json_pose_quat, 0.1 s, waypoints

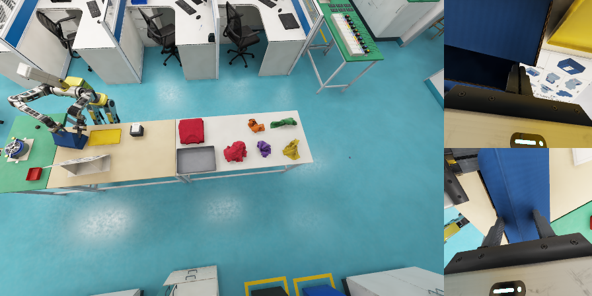R 470 3 159, 19 0 -98, 98 -1 19, 57. L 465 112 96, 93 0 -38, -1 100 -2, 2. Base. Camera 942 1683 1682, -34 -1 -94, -13 99 4
{"right": {"position": [0.470, 0.003, 0.159], "rotation": [0.068, 0.708, 0.700, 0.070], "gripper": 0.057}, "left": {"position": [0.465, 0.112, 0.096], "rotation": [0.558, -0.010, 0.829, -0.007], "gripper": 0.002}, "base": [0.000, 0.000, 0.000]}

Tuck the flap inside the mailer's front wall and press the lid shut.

{"right": {"position": [0.472, 0.003, 0.157], "rotation": [0.073, 0.708, 0.699, 0.073], "gripper": 0.056}, "left": {"position": [0.464, 0.111, 0.096], "rotation": [0.556, -0.009, 0.831, -0.008], "gripper": 0.000}, "base": [0.000, 0.000, 0.001]}
